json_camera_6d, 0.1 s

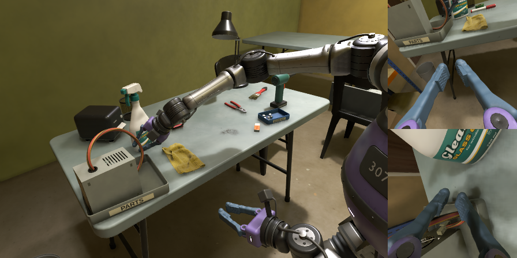R -198 60 907, -68 56 47, 71 67 22, 13. L 89 220 664, -68 -11 73, 70 -39 60, 14. Camera 548, -7 -87 -48
{"right": {"position": [-0.198, 0.060, 0.907], "rotation": [0.196, -0.485, 0.852, 0.707, 0.672, 0.219], "gripper": 0.013}, "left": {"position": [0.089, 0.220, 0.664], "rotation": [-0.217, -0.916, -0.337, 0.700, -0.387, 0.600], "gripper": 0.014}}

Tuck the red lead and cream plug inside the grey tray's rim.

{"right": {"position": [-0.198, 0.067, 0.898], "rotation": [0.196, -0.485, 0.853, 0.706, 0.673, 0.221], "gripper": 0.013}, "left": {"position": [0.089, 0.220, 0.665], "rotation": [-0.217, -0.916, -0.337, 0.701, -0.387, 0.600], "gripper": 0.014}}
